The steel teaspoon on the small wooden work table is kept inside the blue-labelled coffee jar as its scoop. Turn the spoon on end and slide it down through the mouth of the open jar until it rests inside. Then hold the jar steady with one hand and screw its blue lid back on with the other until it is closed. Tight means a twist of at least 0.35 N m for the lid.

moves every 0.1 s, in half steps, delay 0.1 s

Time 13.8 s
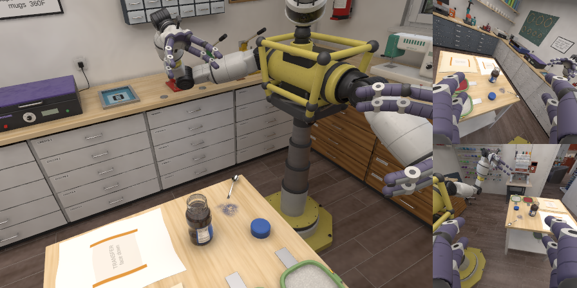C532 R472583549549547427418496442202t529383735i529616735m471616735r471384735e441640678 L589584383406529520506459591201t529617735i529383734m471383734r471617734e698666408

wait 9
L497502503t500499500i500501500m500501500r500499500
L482514511503498495500t500488500i500512500m500512500r500488500
L463526523505498488500i500512500m500512500r500488500
L444540536508496483500t500490500i500511500m500511500r500489500
L434546545507494481500t500494500i500511500m500511500r500489500
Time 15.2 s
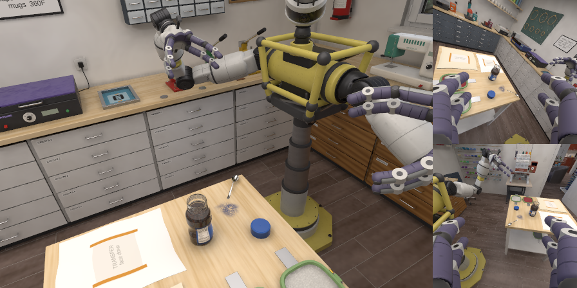C532 R472583549549547427418496442202t529383735i529616735m471616735r471384735e441640678 L584588386408534519503456590184t529605735i529395735m471395735r471605735e698666408

L430552546509494481500t500495500i500511500m500511500r500489500
L428552547509494479500t500494500i500511500m500511500r500489500
L430554546511494478500t500493500i500511500m500511500r500489500
L426554549511494478500t500492500i500511500m500511500r500489500
L428554547509492479500t500492500i500511500m500511500r500489500
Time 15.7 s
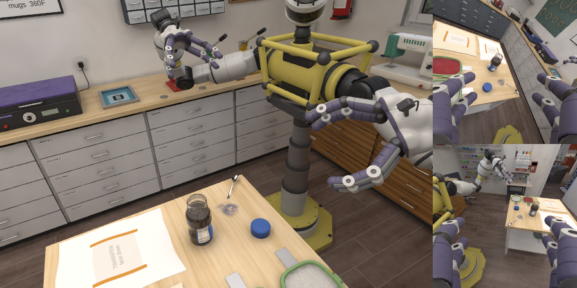C532 R472583549549547427418496442202t529383735i529616735m471616735r471384735e441640677 L566603398415550518488449585156t529594735i529412735m471412735r471588735e702658406

L429554544509492479500t500492500i500511500m500511500r500489500e518422483
L430554546509490479500t500491500i500511500m500511500r500489500e516406481
L430554546508490477500t500491500i500512500m500512500r500488500
L434550541507490479500t500491500i500512500m500512500r500488500
L444542536507490481500t500490500i500512500m500512500r500488500
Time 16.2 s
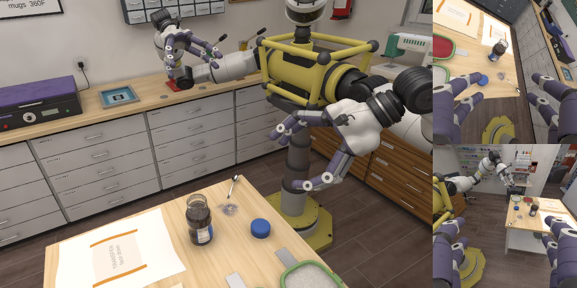C532 R472583549549547427418496442202t529383735i529616735m471616735r471384735e441640677 L547618410427566515469447579124t529580735i529430735m471430735r471570735e705634401

L451540532506490484500t500490500i500512500m500512500r500488500
L452538530506490484500t500490500i500512500m500512500r500488500
L454538529506490486500t500489500i500512499m500512499r500488499
L455536527505490486500t500489499i500512491m500512491r500488491
L455536527504490484500t500488500i500512485m500512485r500488485e455360510
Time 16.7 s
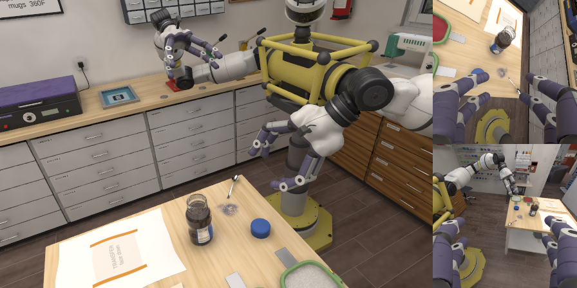C532 R472583549549547427418496442202t529383735i529616735m471616735r471384735e441640677 L535629418438577513453449572088t529563735i529449734m471449734r471551734e702598398

L454536527505490482500t500488500i500513479m500513479r500487479
L454536527505488482500t500488494i500511485m500511485r500489485
L450542528505486480500t500488485i500510492m500510492r500490492
L450542528503484481500t500488480i500508498m500508498r500492498
L448544529502484479500t500489483
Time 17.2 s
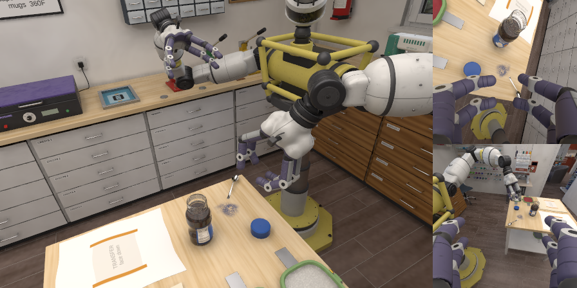C532 R472583549549547427418496442202t529383735i529616735m471616735r471384735e441640677 L524640425451587511437457564047t529542723i529469711m471469711r471531711e684562402

L448546529503482474500t500491491
L446550529503480472500t500493497
L446550529501478473500t500503502i500502499m500502499r500498499e357446529
L447554527500476469500t500497497i500509496m500509496r500491496e351480516
L449558524499474467500t500497498i500503499m500503499r500497499e347498517
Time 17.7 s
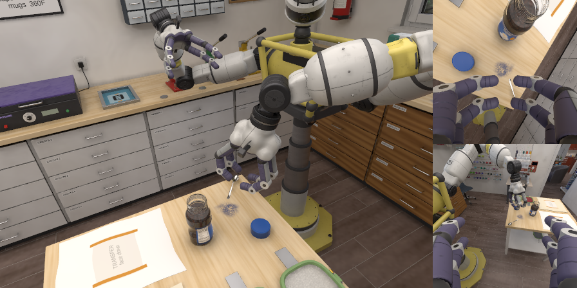C532 R473583549549547427419496442202t529383735i529616735m471616735r471384735e441640677 L511653432473596506417474550033t529533712i529474710m471474710r471526710e650540410

L454554521498474469500t500492497i500505498m500505498r500495498e359512516
L462546519496476472500t500498501i500495502m500495502r500505502e378528510
L474534511497482480500i500495502m500495502r500505502e413528507
L483526507496488486500e443522505
L492512502
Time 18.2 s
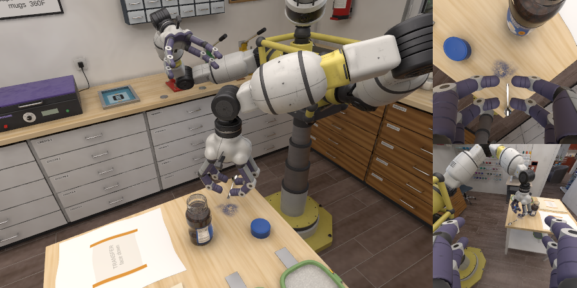C532 R472583549549547427418496442202t529383735i529616735m471616735r471384735e441640677 L503665436499600501405498531026t529527710i529475710m471475710r471525710e615543413

hold
L502500499501500502500
L500500500
hold
L498506501t500498500
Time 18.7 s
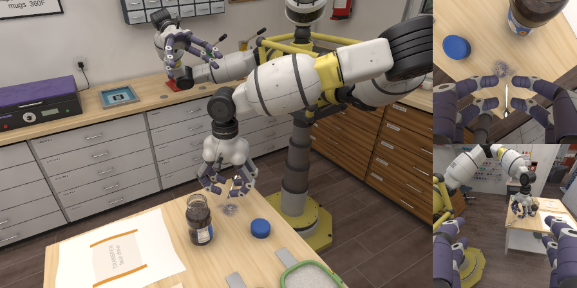C532 R472583549549547427418496442202t529383735i529616735m471616735r471384735e441640678 L502666436500600500404500530027t529527710i529474710m471474710r471526710e612545414

L496530501t500495499i500505498m500505498r500495498e492534479
L492556500t500496500i500504500m500504500r500496500e482550474
L491570498t500496499i500506498m500506498r500494498e478546481
L492564502t500501501i500500501m500500501r500500501e479528493
L497546503t500497499i500506498m500506498r500494498e486518495
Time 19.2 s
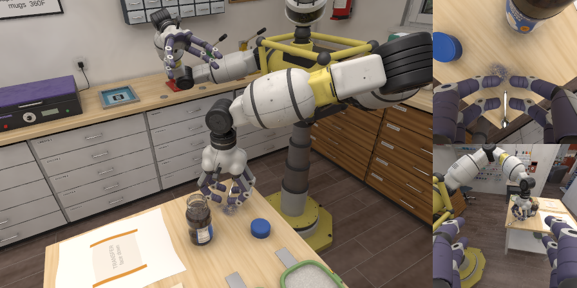C532 R472583548549547427418496442202t529383735i529616735m471616735r471384735e441640678 L500677436501600501404500529017t529522709i529479709m471479709r471521709e608552410

L498532501t500501501i500498502m500498502r500501502e493512496
L500518500i500498501m500498501r500502501
hold
Li500498501m500498501
Lr500502501
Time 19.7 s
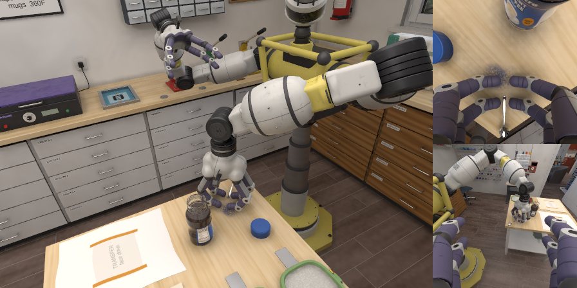C532 R472583549549547427418496442202t529383735i529616735m471616735r471384735e441640677 L500683436500600500404500530018t529522710i529478710m471478710r471522710e606555409

Lt500495501i500504501m500504501r500496501
hold
Li500505500m500505500r500495500
Lt500496500i500505500m500505500r500495500
Li500505500m500505500r500495500
Lt500497500i500505500m500505500r500495500
